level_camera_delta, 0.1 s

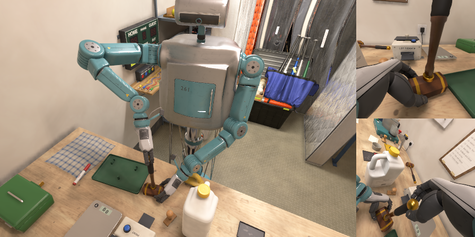R -116 641 521, -1 100 1, 15 1 -99, 32, tips 15 24 124, 24 70 125, 7 70 125. L -90 896 512, -65 74 16, 24 0 97, 49, tips 15 -13 124, 21 -77 125, 5 -78 125. Base. Camera 1829, 0 64 77, 100 -1 0

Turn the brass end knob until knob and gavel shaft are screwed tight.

R499499498500466499501t500500500i500499500m500500500 L501502500500500500485t503464491i500524494m499514497 B500500500
